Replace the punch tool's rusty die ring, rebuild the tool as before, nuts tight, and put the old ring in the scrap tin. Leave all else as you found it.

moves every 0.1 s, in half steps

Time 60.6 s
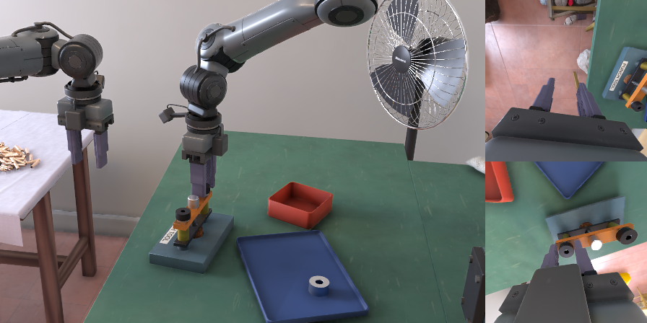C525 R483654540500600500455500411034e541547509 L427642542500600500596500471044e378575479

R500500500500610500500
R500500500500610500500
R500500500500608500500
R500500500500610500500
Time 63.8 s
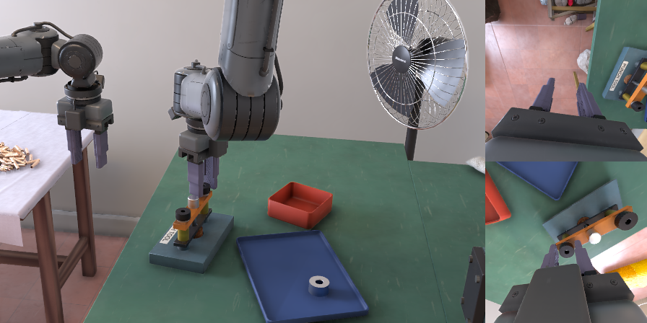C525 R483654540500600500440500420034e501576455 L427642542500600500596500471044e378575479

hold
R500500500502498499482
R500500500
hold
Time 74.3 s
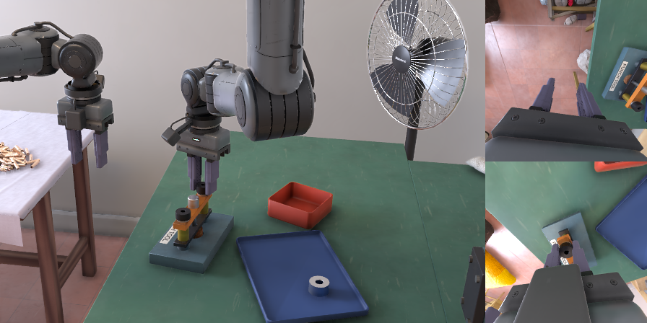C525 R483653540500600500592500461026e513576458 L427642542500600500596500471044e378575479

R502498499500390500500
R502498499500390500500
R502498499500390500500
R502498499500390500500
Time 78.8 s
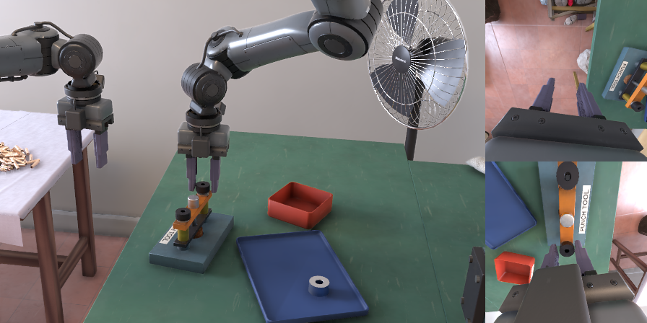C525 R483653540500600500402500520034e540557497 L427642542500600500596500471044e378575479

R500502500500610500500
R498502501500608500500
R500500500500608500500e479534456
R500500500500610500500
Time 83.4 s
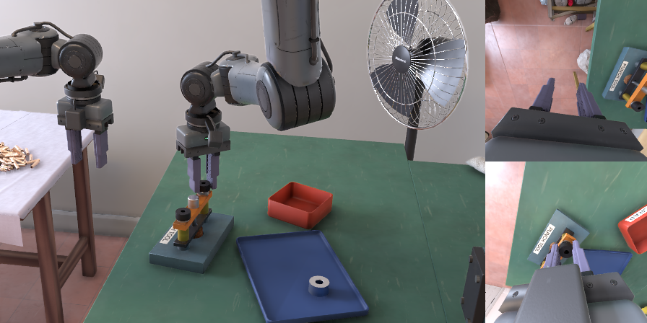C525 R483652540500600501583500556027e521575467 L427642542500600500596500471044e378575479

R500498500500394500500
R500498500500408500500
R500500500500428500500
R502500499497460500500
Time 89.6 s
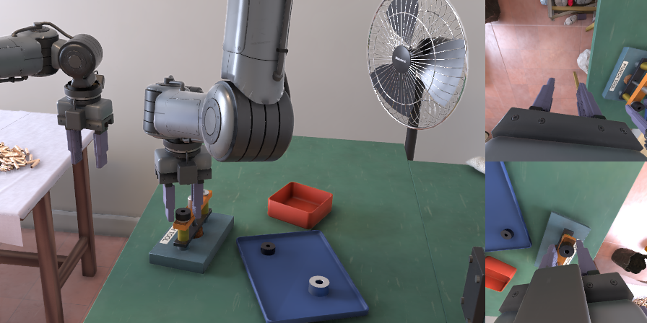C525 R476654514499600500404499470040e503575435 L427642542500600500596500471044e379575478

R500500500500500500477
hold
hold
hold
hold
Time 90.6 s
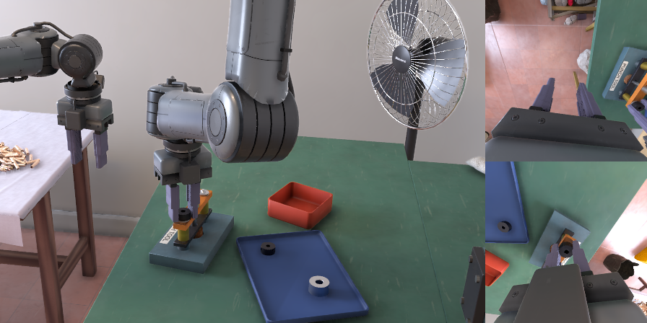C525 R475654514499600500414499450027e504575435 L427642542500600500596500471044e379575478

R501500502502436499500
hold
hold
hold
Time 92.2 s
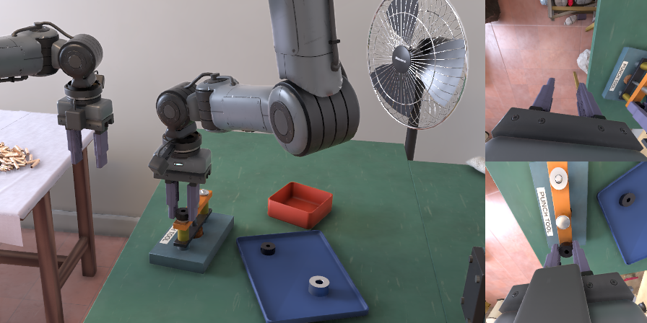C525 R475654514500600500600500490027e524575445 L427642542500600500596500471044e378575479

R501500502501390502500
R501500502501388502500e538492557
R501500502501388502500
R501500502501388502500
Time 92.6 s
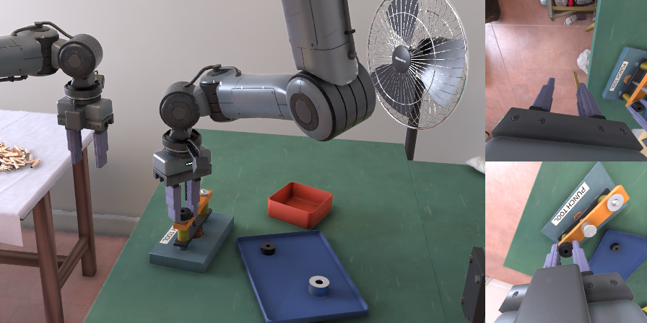C525 R475654514500600500573500568027e531573456 L427642542500600500596500471044e378575479

R501500502500390500500
R501500502500390500500
R501500502500388500500
R501500502500390500500
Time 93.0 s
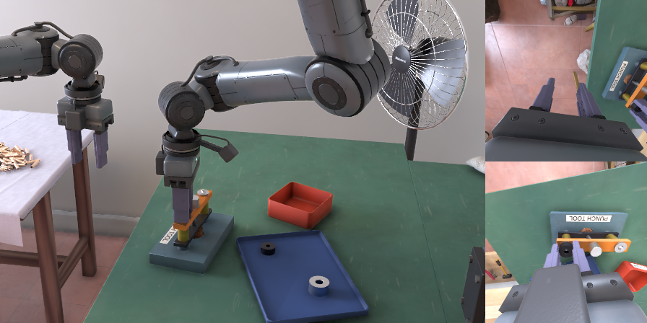C525 R475654514500600500499500600027e538569470 L427642542500600500596500471044e378575479

R501500502500390500500
R501500502500388500500
R501500502500388500500
R501500502500390500500
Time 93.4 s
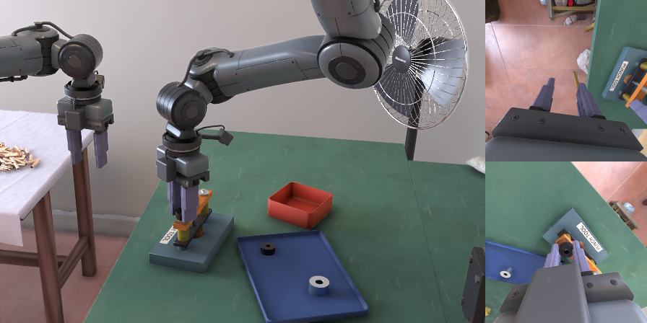C525 R475654514500600500425500566027e543564483 L427642542500600500596500471044e378575479

R501500502500390500500
R501500502500388500500
R501500502500390500500
R501500502500390500500
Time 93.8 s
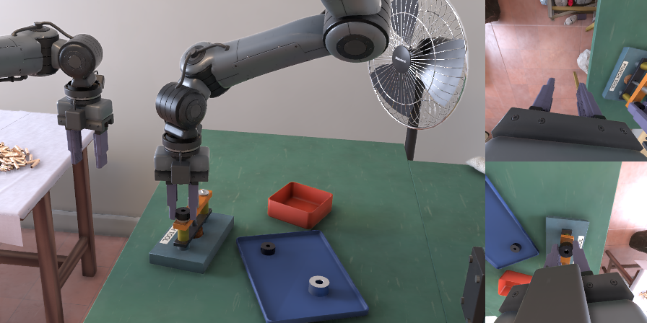C525 R475654514500600500401500489027e544557494 L427642542500600500596500471044e378575479

R501500502500388500500
R501500502500388500500
R501500502500390500500
R501500502500390500500
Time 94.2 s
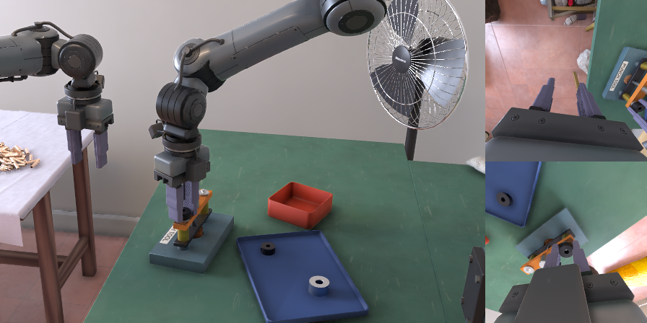C525 R476654514500600500442500419027e543550505 L427642542500600500596500471044e378575479

R501500502500390500500
R501500502500388500500
R501500502500388500500
R501500502500398500510
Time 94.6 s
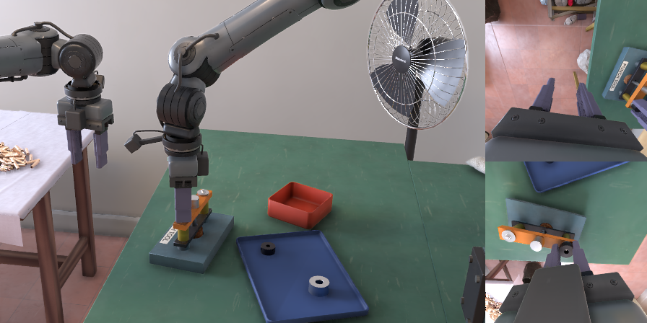C525 R476654514500600500522500402027e538541516 L427642542500600500596500471044e378575479

R501500502500436500508
hold
hold
hold
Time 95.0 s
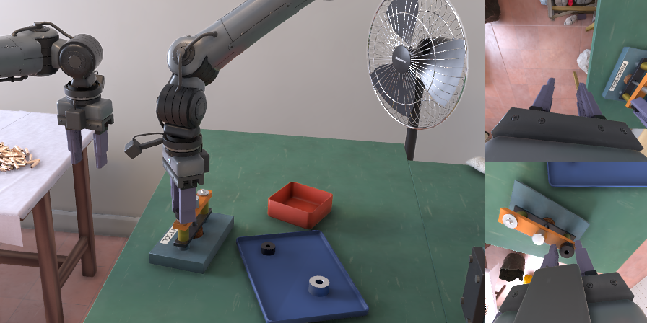C525 R476654514500600500539500408035e536539519 L427642542500600500596500471044e378575479

hold
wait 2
R500500500500546500500
R499500498500592500500
R502500499500608500500
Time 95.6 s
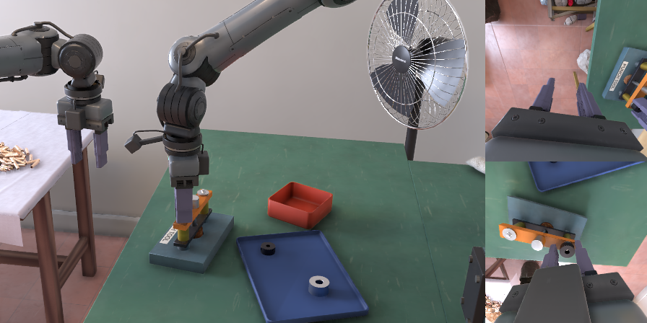C525 R476654514500600500506500400035e539542515 L427642542500600500596500471044e378575479

R500500500500610500500
R500500500500610500500
R500500500500610500500
R500500500500608500500
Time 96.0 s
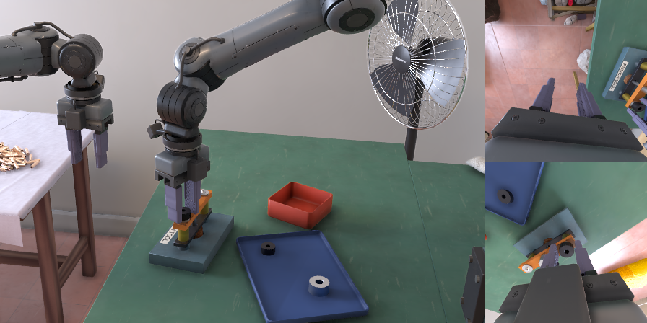C525 R476654514500600500430500429035e543550505 L427642542500600500596500471044e378575479

R500502500500610500500
R500502500500610500500
R500500500500610500500
R498500501502610499500
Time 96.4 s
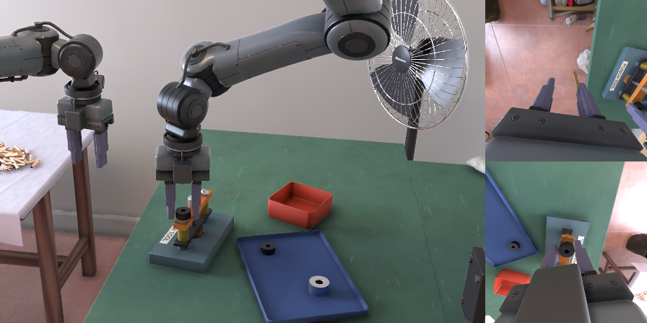C525 R476654514499600500400499505035e544557494 L427642542500600500596500471044e378575479

R500500500500608500500
R500500500500608500500
R500500500500608500500
R500500500500610500500
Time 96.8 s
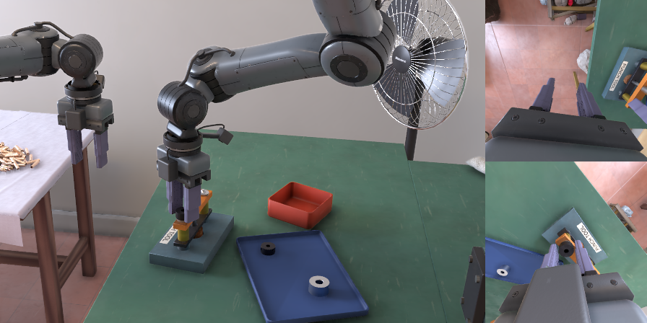C525 R476654514500600500436500577035e543564482 L427642542500600500596500471044e378575479

R500500500500610500500
R500500500500610500500
R497500500500610500500
R497500500500608500500
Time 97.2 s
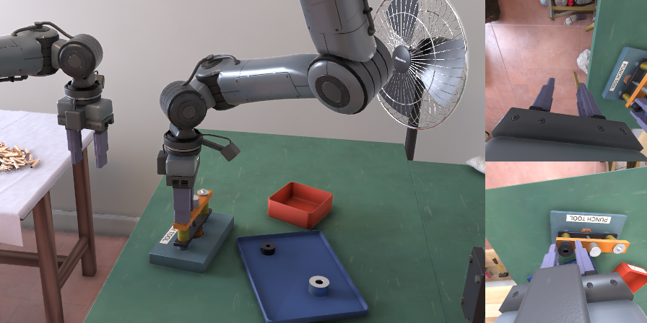C525 R476654514499600500516500599035e538570469 L427642542500600500596500471044e378575479

R498500501500608500500
R500500500500608500500
R500500500502610499500
R500500500502610499500
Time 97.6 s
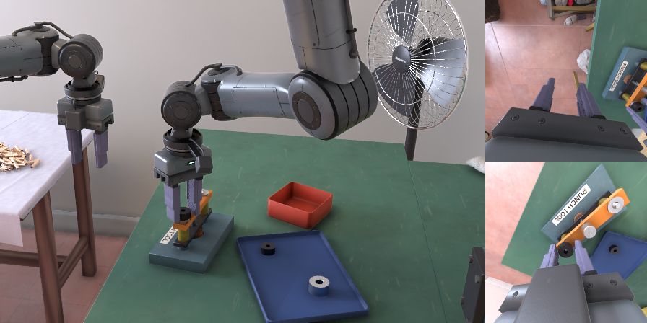C525 R476654514500600500584500555035e531574455 L427642542500600500596500471044e378575479

R500500500500608500500
R500500500500608500500
R500500500500608500500e479502466
R500498500500608500500
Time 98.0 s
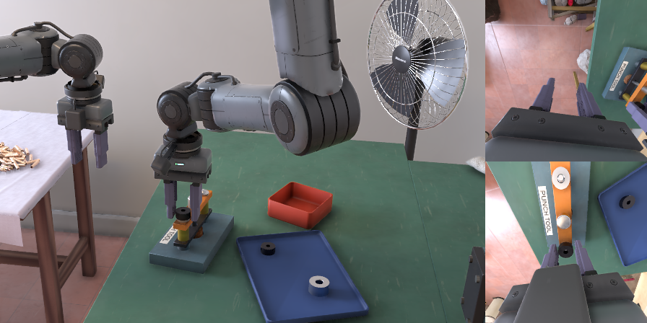C525 R476654514500600499597500474035e524575444 L427642542500600500596500471044e378575479

R500498503502600499500
R499500498502562499500
R500500500
hold
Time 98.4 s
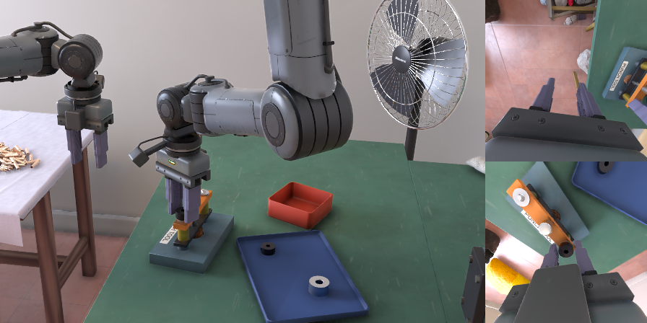C525 R476654514500600500573500432035e521575440 L427642542500600500596500471044e378575479

R501500502500500500482
R500500500
hold
R500500500500498500500
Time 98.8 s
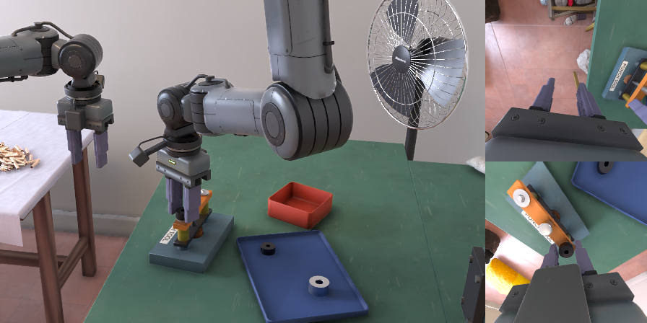C525 R476654514500600500573500432035e521575440 L427642542500600500596500471044e378575479

hold
R500500500
hold
hold
R500500500500454500500
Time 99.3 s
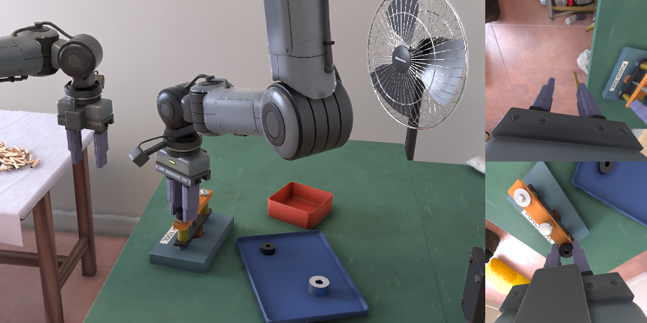C525 R476654514500600500576500435027e521575440 L427642542500600500596500471044e378575479

R500500500500408500500
R500500500500392500500
R500500500500388500500
R500500500500388500500e532496551
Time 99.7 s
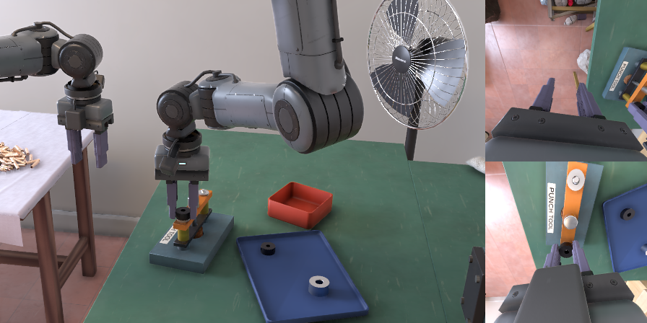C525 R475654514500600500599500512027e526575447 L427642542500600500596500471044e378575479

R500500500500390500500
R500500500500390500500
R501500502500390500500
R501500502500390500500
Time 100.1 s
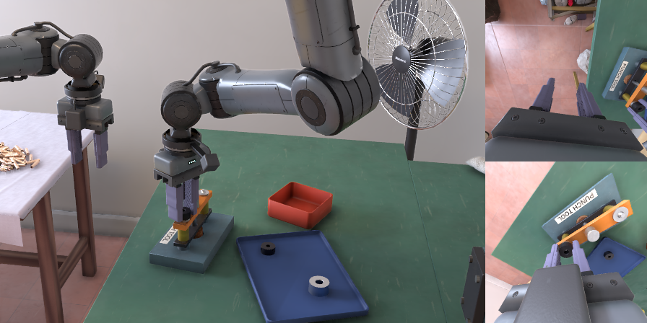C525 R475654514500600500558500582027e533573459 L427642542500600500596500471044e378575479

R503500500500390500500
R503500500500390500500
R503500500500390500500
R501500502500390500500
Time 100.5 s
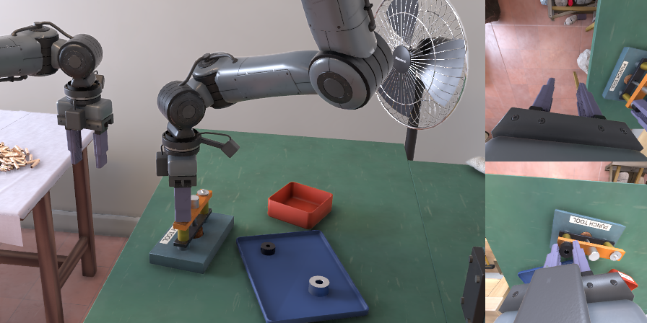C525 R475654514500600500478500598027e540568473 L427642542500600500596500471044e378575479

R501500502500388500500
R502500503500388500500
R502500503500390500500
R502500503500392500500
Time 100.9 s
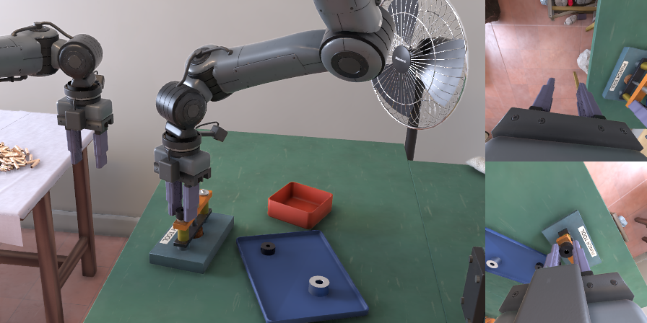C525 R475654514500600500413500549027e543562486 L427642542500600500596500471044e378575479

R502500503500390500500
R502500503500390500500
R501500504500390500500
R500500503501390502500e498462557
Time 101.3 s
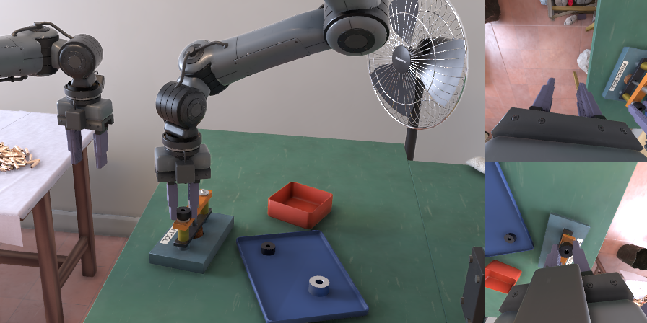C525 R476653514500600500405500468027e544555497 L427642542500600500596500471044e378575479

R500500503501390502500
R500500503500390500500
R500500503500390500500
R500500503500390500500
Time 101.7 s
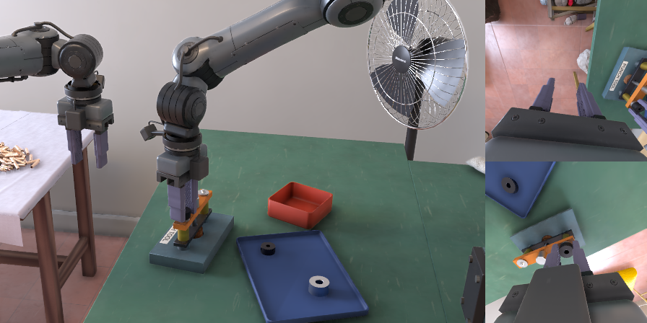C525 R476653514500600500460500408027e542547509 L427642542500600500596500471044e378575479

R500500503500390500500
R500500503500390500500
R498500501500388500500
R498500501500388500500
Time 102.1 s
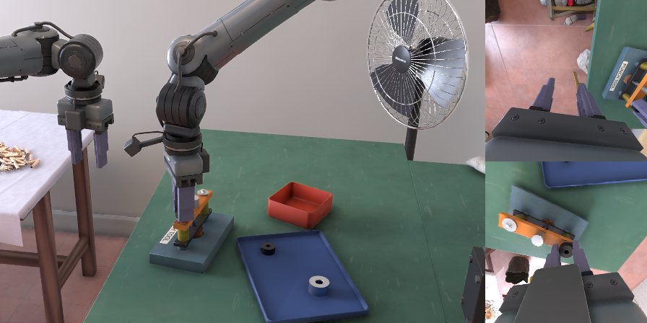C525 R476653514500600500542500409027e536539519 L427642542500600500596500471044e378575479

R498500501500398500510
R500500500500438500508
R500500500500478500500
hold
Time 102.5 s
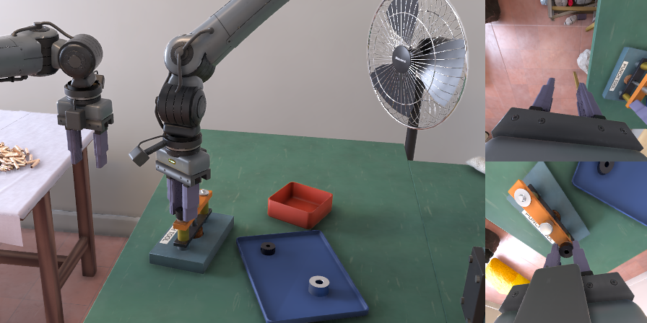C525 R476653514500600500573500432030e531534524 L427642542500600500596500471044e378575479

hold
hold
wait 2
R500500500500546500500
R500500500500592500500
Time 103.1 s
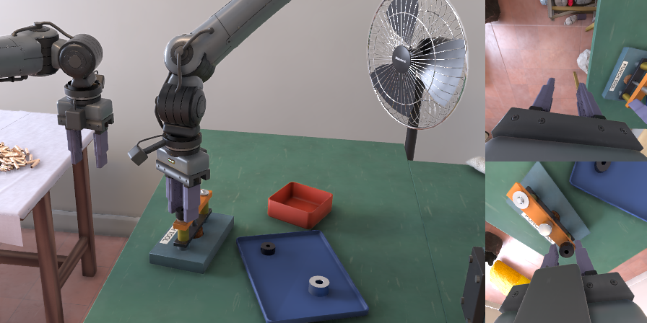C525 R475653514500600500563500422035e533535523 L427642542500600500596500471044e378575479

R502502499500608500500
R500502500500610500500
R500500500500610500500
R500500500500610500500
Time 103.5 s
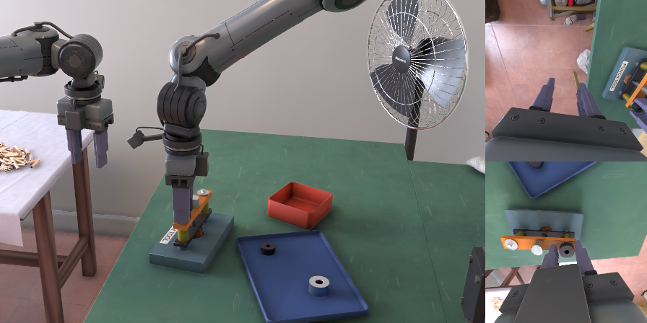C525 R476653514500600500485500401035e540543513 L427642542500600500596500471044e378575479

R500500500500610500500
R500500500500610500500
R500500500502610499500
R500502500502610499500
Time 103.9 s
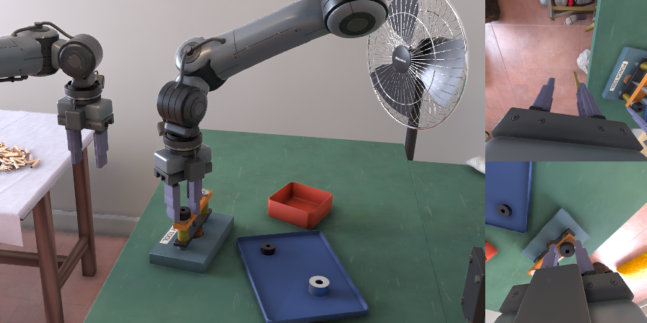C525 R476653514500600500416500445035e543551503 L427642542500600500596500471044e378575479

R498500501500608500500
R500500500500608500500
R500500500500610500500
R499500498500610500500
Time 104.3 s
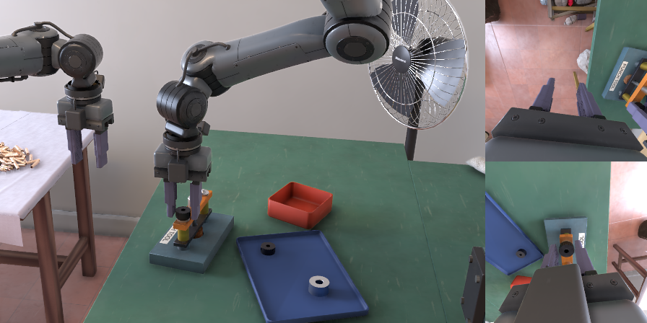C525 R476653514500600499403500525035e544558492 L427642542500600500596500471044e378575479

R500500500502610499500
R500500500502610499500
R500500500500610500500
R500500500500610500500
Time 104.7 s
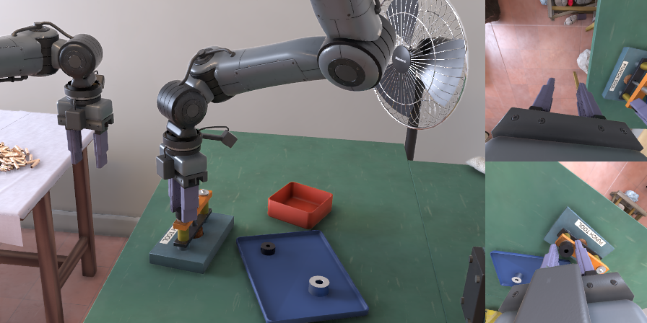C525 R476653514500600500454500589035e542565480 L427642542500600500596500471044e378575479

R500502500500608500500
R497502500500608500500
R498500501500610500500
R498500501500610500500
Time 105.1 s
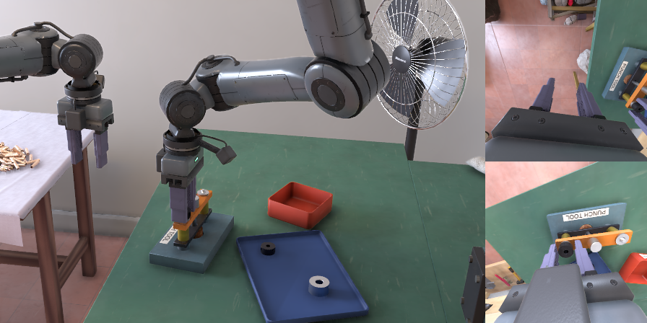C525 R476654514500600500535501594035e537570467 L427642542500600500596500471044e378575479

R500500500502610499500
R500500500502608499500
R500498500500608500500
R500500500500608500500
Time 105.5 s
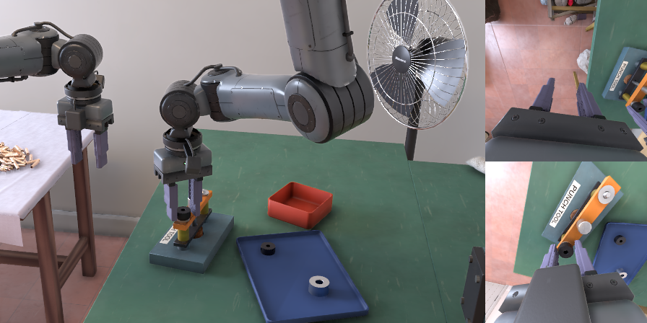C525 R476653514500600500593500536035e529574453 L427642542500600500596500471044e378575479

R500500500502608499500
R500500500502600499500
R500500500500562500500
R498498501501522502500
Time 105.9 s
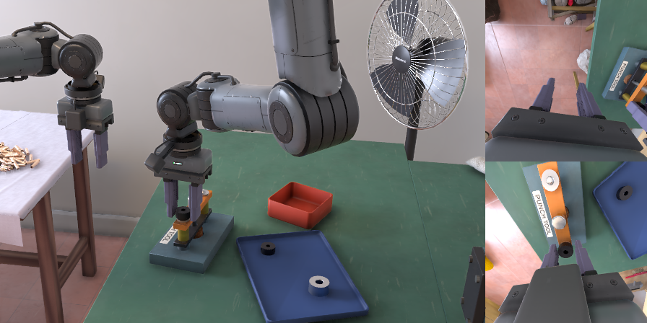C525 R476654514500600499595500469035e523575444 L427642542500600500596500471044e378575479

hold
R500500500502498499482
hold
hold
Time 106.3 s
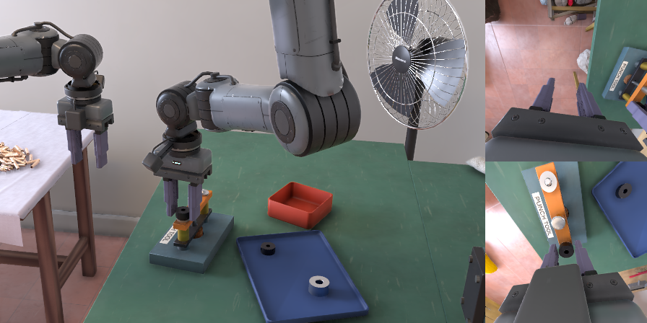C525 R476653514500600500595500467035e524575444 L427642542500600500596500471044e378575479

hold
hold
hold
hold
hold
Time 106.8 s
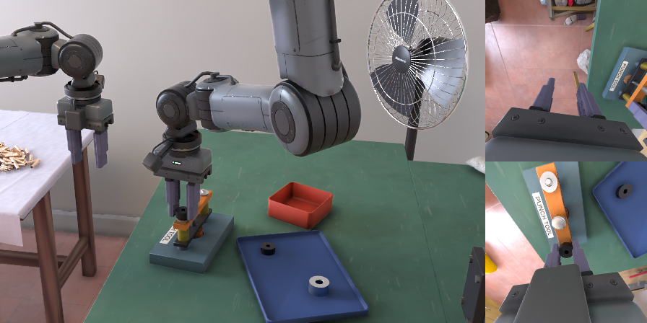C525 R476653514500600500595500468026e524575444 L427642542500600500596500471044e378575479

R500500500500454500500
R500500500500406500500
R500500500500390500500e527496549
R500500500500390500500
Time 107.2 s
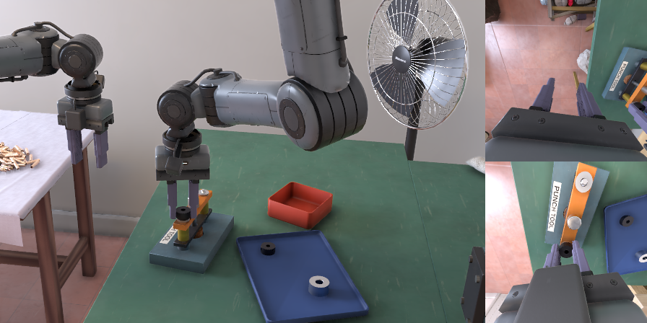C525 R475653514500600500597500522026e528574450 L427642542500600500596500471044e378575479

R500500500500390500500
R501500502500390500500
R501500502500390500500
R503500500500390500500
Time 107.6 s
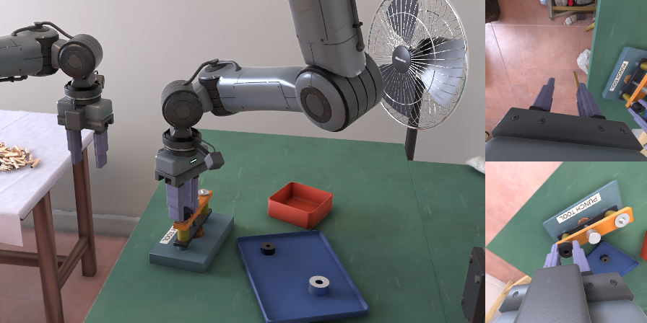C525 R475653514500600500549500587026e535572463 L427642542500600500596500471044e378575479

R503500500500390500500e534474572
R503500500500390500500
R501500502502388499500
R501500502502390499500
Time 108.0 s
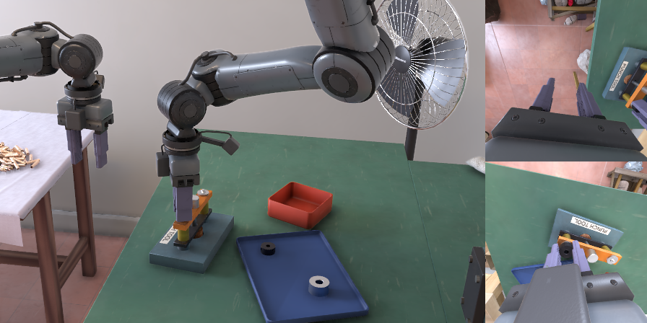C525 R475653514500600500467500595026e541566478 L427642542500600500596500471044e378575479

R502500503500390500500
R502500503500390500500
R502500503502390499500
R502500503502390499500
